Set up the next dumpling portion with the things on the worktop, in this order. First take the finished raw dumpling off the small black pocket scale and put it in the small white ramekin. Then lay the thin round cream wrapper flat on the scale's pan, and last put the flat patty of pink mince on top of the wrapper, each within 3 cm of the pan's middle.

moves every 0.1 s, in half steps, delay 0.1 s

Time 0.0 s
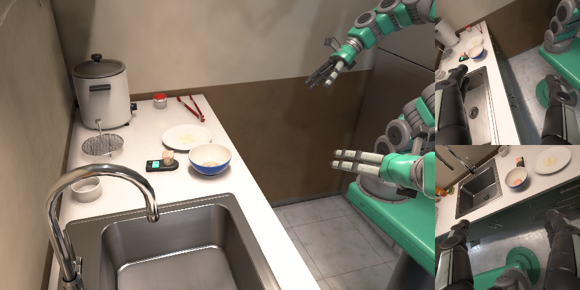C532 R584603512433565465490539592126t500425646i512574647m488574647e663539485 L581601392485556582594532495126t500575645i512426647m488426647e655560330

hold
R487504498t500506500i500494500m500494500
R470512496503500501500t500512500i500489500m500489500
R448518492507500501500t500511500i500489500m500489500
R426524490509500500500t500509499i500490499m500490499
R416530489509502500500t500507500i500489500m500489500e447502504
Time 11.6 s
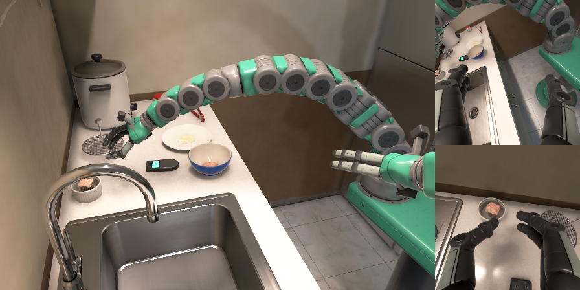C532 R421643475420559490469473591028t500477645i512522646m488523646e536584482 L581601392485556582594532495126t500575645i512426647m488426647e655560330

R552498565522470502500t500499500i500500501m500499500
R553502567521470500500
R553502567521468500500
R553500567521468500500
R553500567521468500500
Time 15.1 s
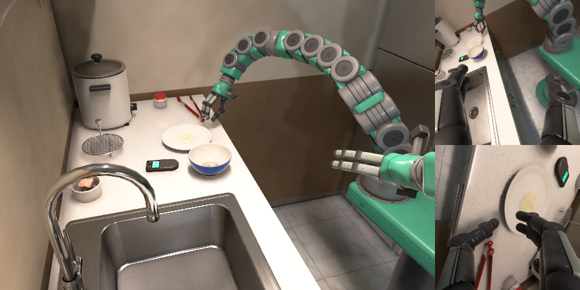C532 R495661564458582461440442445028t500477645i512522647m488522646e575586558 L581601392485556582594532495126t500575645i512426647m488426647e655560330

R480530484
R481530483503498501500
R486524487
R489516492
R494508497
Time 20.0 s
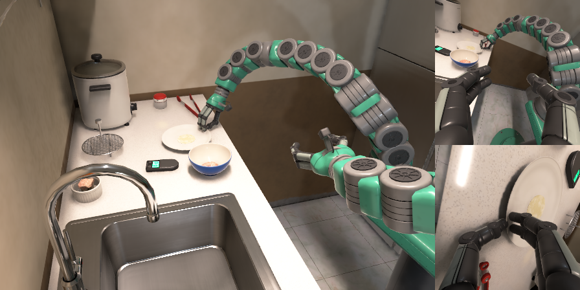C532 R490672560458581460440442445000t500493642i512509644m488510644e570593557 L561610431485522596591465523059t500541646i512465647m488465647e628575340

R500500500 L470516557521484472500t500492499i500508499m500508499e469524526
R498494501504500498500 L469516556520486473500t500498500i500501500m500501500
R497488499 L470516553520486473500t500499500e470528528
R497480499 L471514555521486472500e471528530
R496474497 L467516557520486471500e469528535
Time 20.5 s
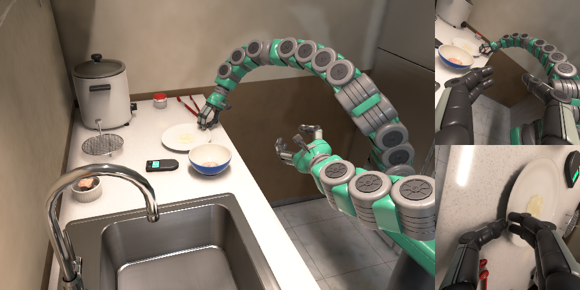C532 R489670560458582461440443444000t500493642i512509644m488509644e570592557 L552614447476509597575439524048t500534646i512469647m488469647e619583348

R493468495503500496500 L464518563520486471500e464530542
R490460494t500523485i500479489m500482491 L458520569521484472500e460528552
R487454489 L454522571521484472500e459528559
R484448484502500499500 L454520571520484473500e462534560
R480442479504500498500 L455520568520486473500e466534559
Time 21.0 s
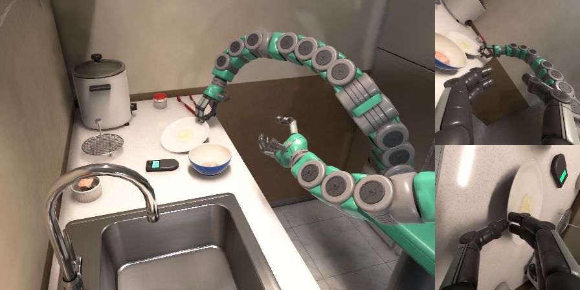C532 R487660558459583462439444443000t500495641i512508644m488509644e568586553 L541619465465498594553417517048t500533646i512468647m488468647e608590361

R474436478503500496500 L456522565520486471500e467530564
R469436472506500494500t500521487i500479489m500481491 L455522563520484471500e469524569
R467438468507500492500 L455520563521484472500e474522573
R463444466507500492500 L455522563521484472500e477524574
R463452466507500492500 L456522561519484472500e480522577
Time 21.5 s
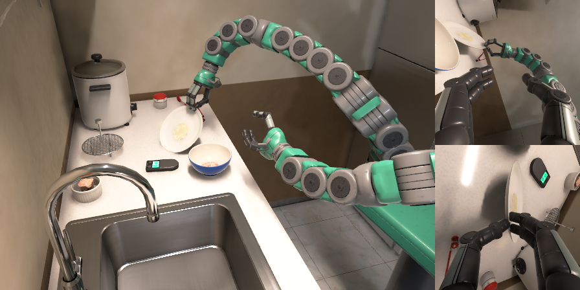C532 R480644551463586466437449441000t500496640i512508644m488509644e561578544 L529624481454491589530405506048t500533646i512468647m488468647e598597380

R466462466506500494500e456496465 L462518555518486474500e486522567
R469472473506500494500t500519488i500477487m500480489e466494480 L470514546516488480500e492522557
R481482481e476496490 L477512533512490484500e494516544
R489490488501500497500e488496495 L483508523508492489500e498508533
R494492494500500500500 L492504514e499502519
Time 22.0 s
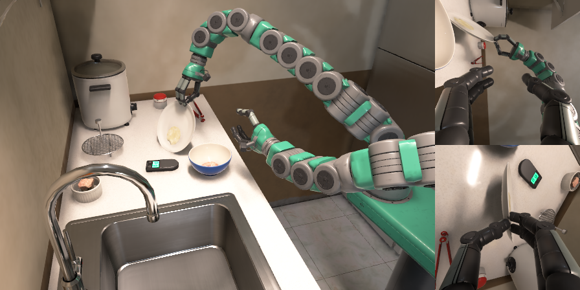C532 R472635543469590471434457438000t500496640i512508645m488509645e550577535 L519629495443489581508401492048t500533646i512468647m488468647e594602397

L497502504
Rt500518489m500479488
hold
R498496501500500500500
R492490493504500495500e481504490
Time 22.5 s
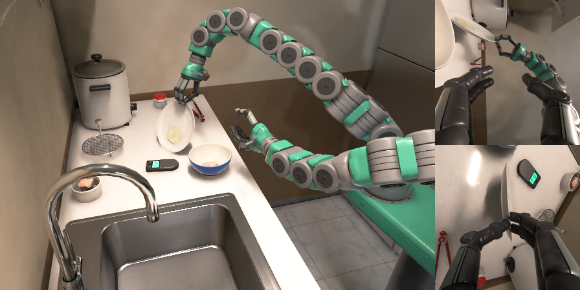C532 R471634543469590471434457438000t500496640i512508645m488509645e549577535 L519629496442489581506401492048t500533646i512468647m488468647e594602399

R483486486510500490500e464510483
R482490485510500490500e460518485
R485492485507500492500e466524496
R488492486505500493500t500517491i500478487e473522508
R492500490503500494500t500508496i500489495m500490495e483520514
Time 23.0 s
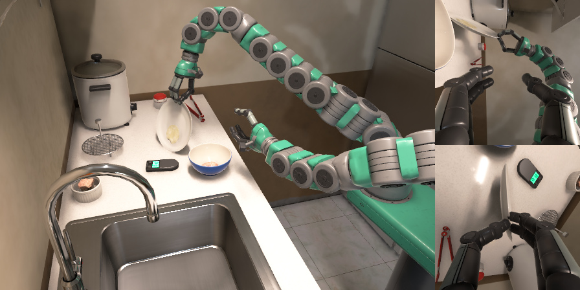C532 R468631540476595478431468435000t500496640i512508645m488509645e541580532 L519629496442490581507401492048t500533646i512468647m488468647e594602399

R495504496501500497500t500499500i500499500m500500501e494512515
Ri500501500m500501500e501502511 L500500500
Rt500499500i500501500m500501500
Rt500499500i500501499m500501499
hold
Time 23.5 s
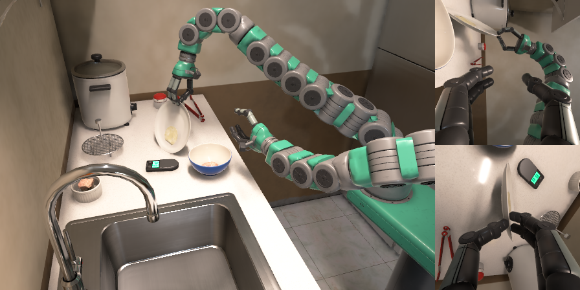C532 R467632539478595480430470435000t500494641i512510646m488511646e539583535 L519629496442490581507401492048t500533646i512468647m488468647e594602399

hold
Rt500501499
R496500497502498504500
R496502497506498506500 L500500500
R500504500509502509500
R504508500512502509500
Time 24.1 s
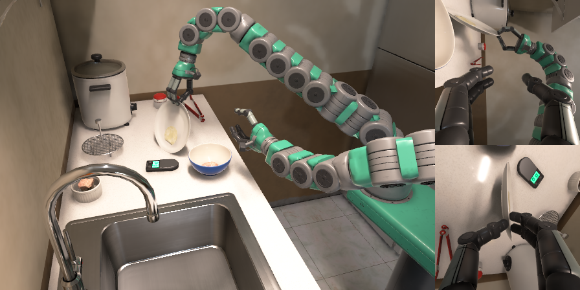C532 R466632538477595480431469434001t500493640i512511645m488512645e541579533 L519629496442490581507401492048t500533646i512468647m488468647e594602399

R505506497513500511500
R502508499513500511500t500501500
R502504499510500510500
R503502501
Rt500501500i500501500
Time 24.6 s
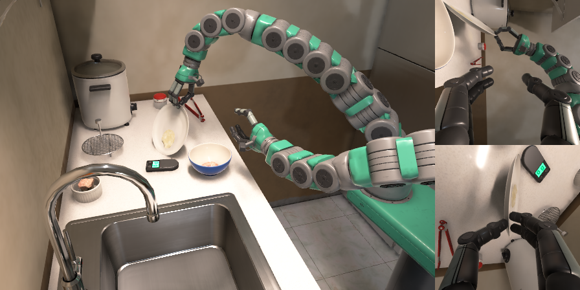C532 R467634538468594490433470432001t500493641i512511645m488512645e550568526 L519629496442490581507401492048t500533646i512468647m488468647e594602399

Rt500495503i500503501m500502501
Rt500495505i500499502m500499502
hold
Rt500500503i500497501m500496501
Rt500503501i500495500m500494500
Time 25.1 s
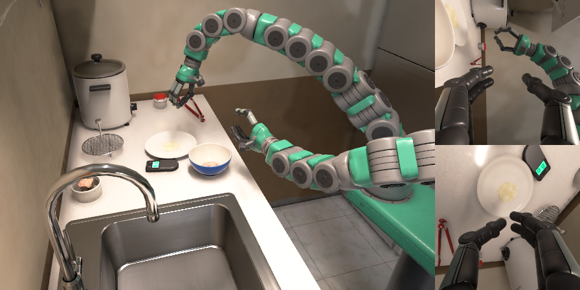C532 R467634539466594491434470431005t500490644i512512646m488513647e551567525 L519629496442489581507401492048t500533646i512468647m488468647e594602399

Rt500505500i500495500m500494500
Rt500503500i500497500m500497500
Rt500508497i500494498m500494498
Rt500518490i500486493m500486493
Rt500527482i500478488m500478487
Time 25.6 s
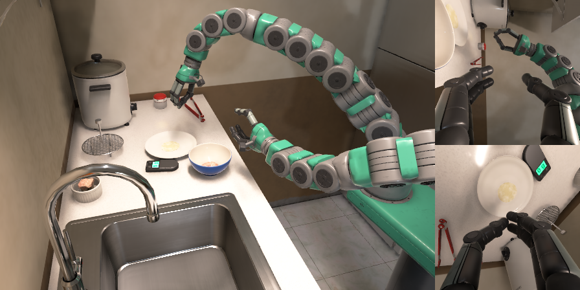C532 R467634539466594491434470431000t500495645i512506647m488506647e551567525 L519629496442490581507401492048t500533646i512468647m488468647e594602399

Rt500524484i500481489m500480489
Rt500516490i500487493m500486493
Rt500508495i500493496m500492496
Rt500502498i500498499m500497499
R502506499501502497500t500500499i500500499m500500499
R509522500500510491500t500491501i500509501m500509501
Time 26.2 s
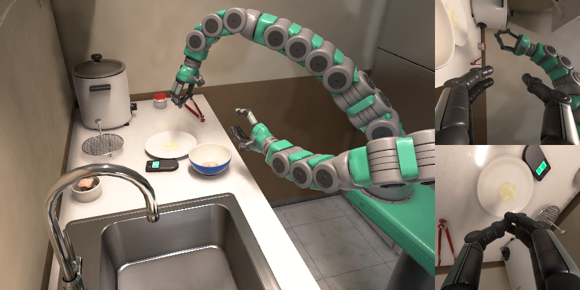C532 R467634539467594491434470431000t500498643i512503645m488503645e551567525 L519629496442490581507401492048t500533646i512468647m488468647e594602399

R516538500500516487500t500478502i500521502m500521502
R521546500500518484500t500472502i500523502m500523502
R522548499501518481500t500480501i500519501m500519501
R521550500501520481500i500510500m500510500
R518550499501520481500i500504500
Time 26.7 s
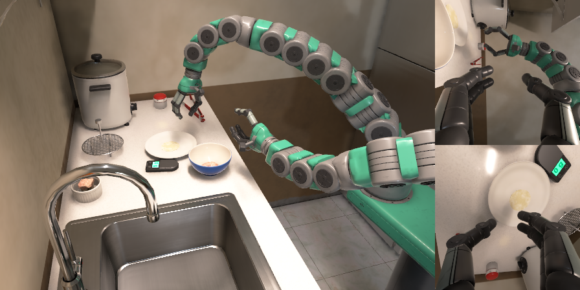C532 R472646539480598496421481442038t500471645i512527647m488526647e547571523 L519629496442490581507401492048t500533646i512468647m488468647e594602399

R519550501500520479500
R518552499499520482500
R518556499499516485500t500501501
R512552498500508491500i500499500m500499500
R507548501500504496500
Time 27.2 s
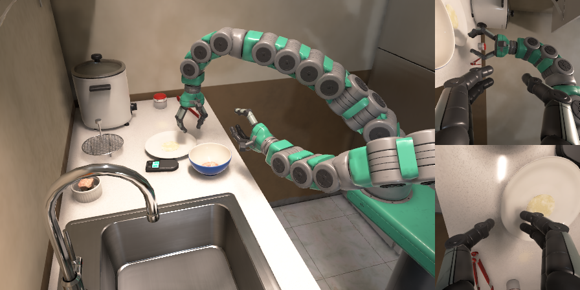C532 R477659539494600498410493456042t500470645i512529647m488529647e541578523 L519629496442490581507401492048t500533646i512468647m488468647e594602399

R503542501
R500536500
R500528500
R500520500
R503512501
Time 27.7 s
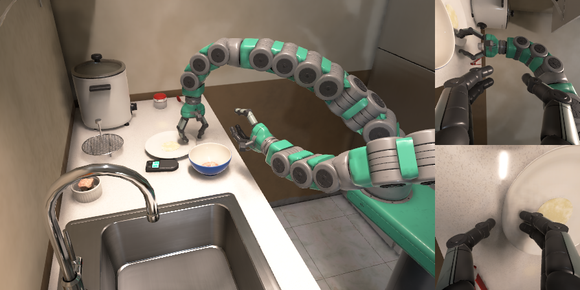C532 R478670539496600497409495458040t500471646i512528647m488528647e539583523 L519629496442490581507401492048t500533646i512468647m488468647e594602399

R508506502
R513500507
R519498510
R525500512
R531502515
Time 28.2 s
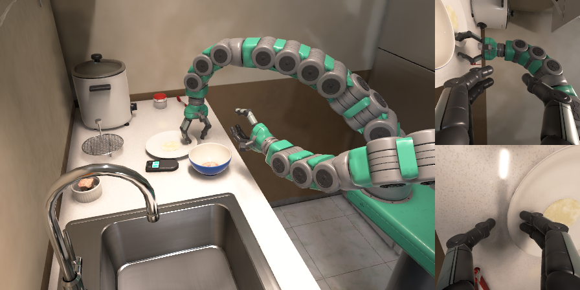C532 R481671540495600498410495458041t500471646i512528647m488529647e541582523 L519629496442489581507401492048t500533646i512468647m488468647e594602399

R536500517m500499499
R543498520
R546500522502500499500i500499499
R551500527
R556500527e535480506
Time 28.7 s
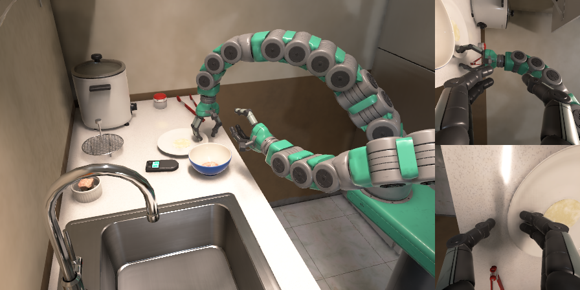C532 R491671545495600498409494458041t500471646i512528647m488529647e549576526 L519629496442489581507401492048t500533646i512468647m488468647e594602399

R560500526m500498500
R557498530
R557500526i500499500 L500500500
R555498525
R552500524i500498500
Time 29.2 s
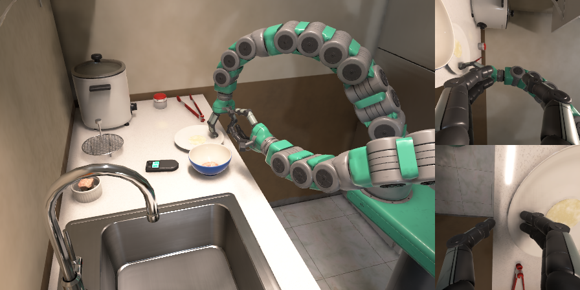C532 R507672552495600498410494458041t500471646i512529646m488529647e560570529 L519629496442489581507401492048t500533646i512468647m488468647e594602399

R546500522
R536500519
R528500514i500498500m500497499
R524500510i500499500
R515500506499500503500t500502499m500498499
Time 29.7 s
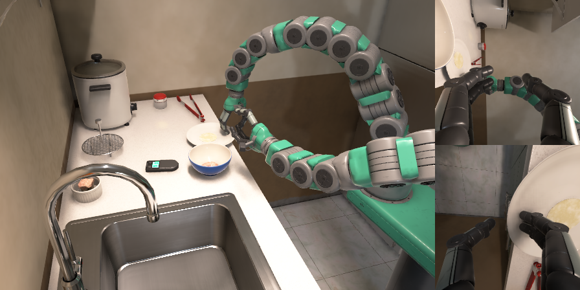C532 R519672558495600498409495458040t500471646i512528646m488528647e568567532 L519629496442489581507401492048t500533646i512468647m488468647e594602399

R502498499493502513500t500506498i500497499m500496499
R496498497490504524500t500513496i500491498m500491498
R497500499489506531500t500522492i500483495m500483495
R501506497488506532500t500521492i500483495m500483495
R499506498487506534500t500494504i500503502m500503502
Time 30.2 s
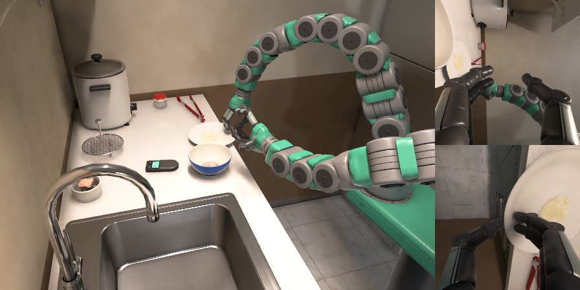C532 R519672558476597492411475462010t500488640i512516643m488515643e578565539 L519629496442489581507401492048t500533646i512468647m488468647e594602399

R502504499488504536500t500493504i500505503m500506503
R500506500489504538500
R499506498489506538500t500502500i500498500m500499500
R499506498488506536500t500497502i500502501m500502501
R499506498488504536500t500500502i500498501m500498501
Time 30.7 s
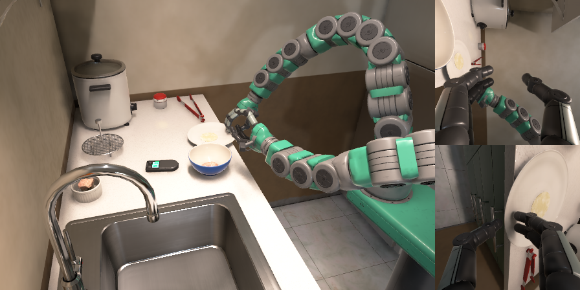C532 R518673557445582484424442471017t500484644i512518645m488518645e600572555 L519629496442489581507401492048t500533646i512468647m488468647e594602399

R500508500491502537500i500498501
R498506501492502532500m500497501
Rt500508498i500495499m500495499
R499500503498500505500t500501500i500499500m500500501
R500500504t500499500m500500501
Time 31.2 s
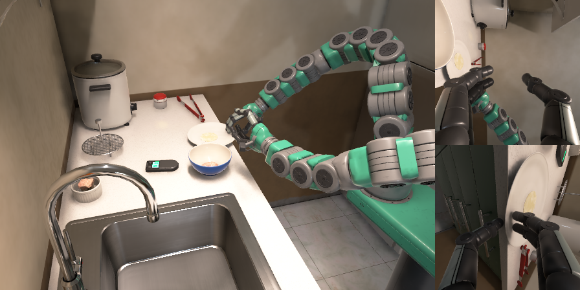C532 R517674556427565480439424476011t500486645i512515646m488515646e619591568 L519629496442489581507401492048t500533646i512468647m488468647e594602399

Rm500501501
hold
Ri500499500m500499499
R495500503t500501500
R489500508m500497499
R490502508t500504500i500496500m500496500
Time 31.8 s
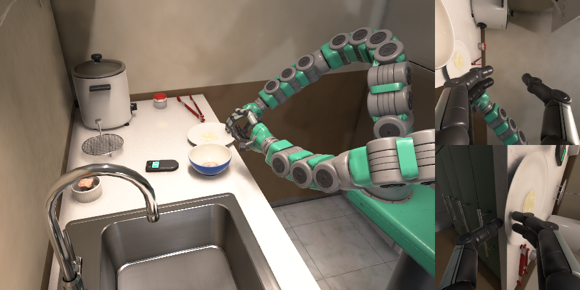C532 R516674557426564480440424477013t500484645i512514646m488515646e619592568 L519629496442490581507401492048t500533646i512468647m488468647e594602399

Rt500504500i500496500
Rt500504500i500496500m500496500
Rt500504500i500495500m500496500
Rt500504500m500495500
Rt500502499i500498499m500498499
Rt500515492i500488494m500488494
Rt500526484i500479489m500479489
Rt500530480i500475486m500475486
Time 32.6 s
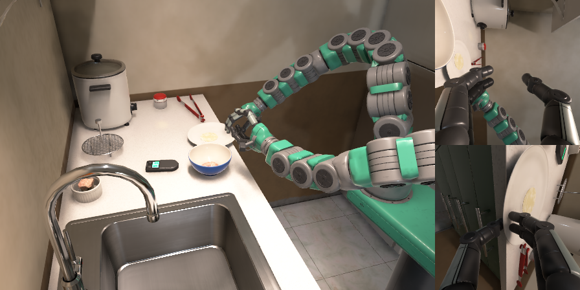C532 R516674558426564480440424477001t500491645i512509646m488509646e618592568 L519629496442490581507401492048t500533646i512468647m488468647e594602399

R500500500500502500500
hold
R500500500500500500500i500477488
hold
hold
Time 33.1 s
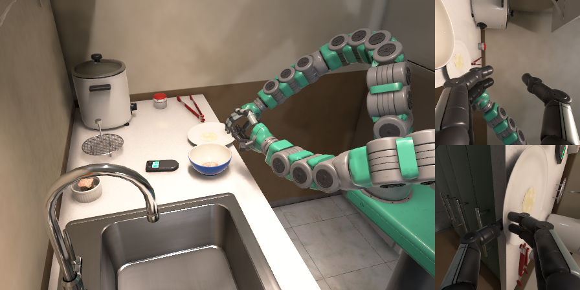C532 R515674558425563480441423477000t500491644i512508645m488508645e619593569 L519629496442490581507401492048t500533646i512468647m488468647e594602399

R500494500501500497500
R500486500
R497480499503498496500
R496474497504498498500
R494468497504498498500
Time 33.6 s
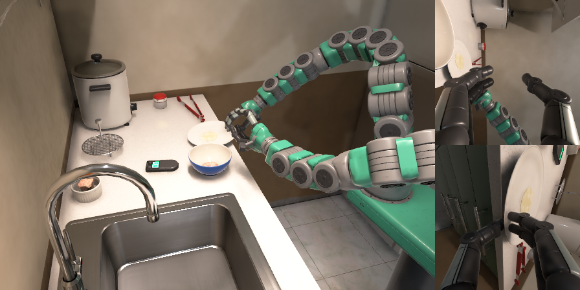C532 R515671558426565480440424475000t500492644i512508645m488508645e618590567 L519629496442490581507401492048t500533646i512468647m488468647e594602399

R491464496505498497500
R487458493508498486500
R482452492513500474500e425394425
R475442491516500471500e408390402
R469438485517500468500e407406396
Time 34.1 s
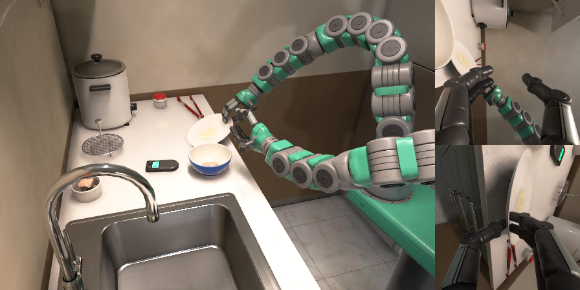C532 R512659556436575485431435469000t500493643i512508646m488508645e609573557 L519629496442490581507401492048t500533646i512468647m488468647e594602399

R462436484517500468500t500527483i500476487e404426395
R458438482517500468500
R455446481515500469500
R456454478514500472500
R463466482513498477500
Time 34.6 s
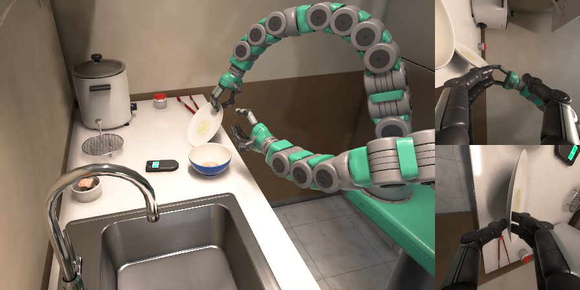C532 R502644552461592496416463461000t500493643i512508646m488508645e584554531 L519629496442490581507401492048t500533646i512468647m488468647e594602399

R469476485508498482500i500475486
R473480488507500487500
R474482489507500492500
R478488489504498491500
R475486491503498494500
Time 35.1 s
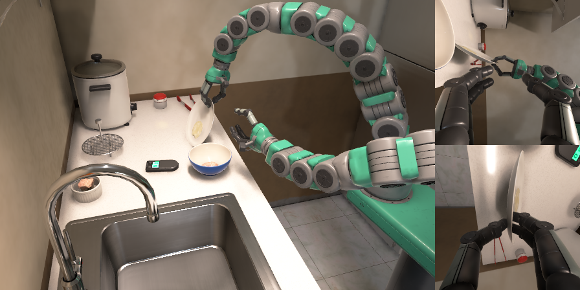C532 R495637548475597504412479458000t500494643i512509646m488508646e570555521 L519629496442490581507401492048t500533646i512468647m488468647e594602399

R473486488504498491500
R470484487504500491500t500525484i500474485
R473488488504500491500
R474490489505498493500
R475490488503498494500
